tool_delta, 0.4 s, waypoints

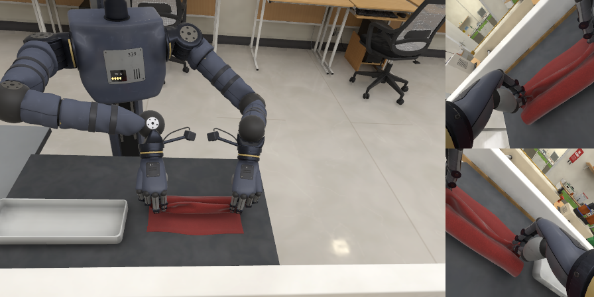R -105 696 556, 1 100 -8, 17 -8 -98, 0, tips 16 40 123, 24 51 126, 5 50 123, -10 43 56, -22 42 51. L 102 696 568, 0 100 -8, 7 8 99, 0, tips 17 -39 123, 24 -52 126, 7 -49 125, -10 -43 56, -22 -42 51. Base. Camera 739, 6 65 76, 100 -9 0

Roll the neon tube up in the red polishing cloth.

R500501502500500500500t501514494i497491496m500496498r500500500l501500501 L499499502500500500500t500486495i497508497m499506497r500500500l500500501 B501500500
